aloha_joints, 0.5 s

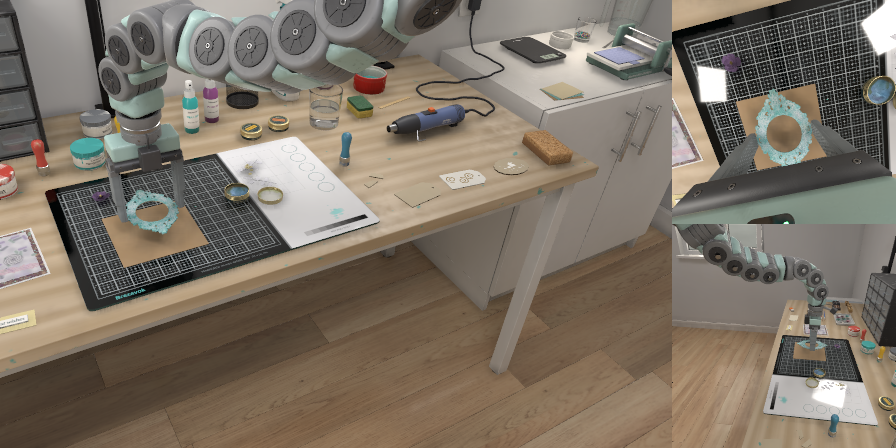R joints -4 9 -17 14 -30 -30 23, 557 240 56, 0 0 -100, -3 -100 0, 90. Torso joints 473. Base. Camera -346 481 716, 65 -46 -60, -54 -84 7
[-0.065, 0.158, -0.293, 0.250, -0.515, -0.518, 0.397, 0.82, 0.473, 0.000, 0.000, 0.000]

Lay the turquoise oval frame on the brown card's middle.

[-0.053, 0.162, -0.285, 0.222, -0.500, -0.487, 0.431, 0.80, 0.473, 0.000, 0.000, 0.000]
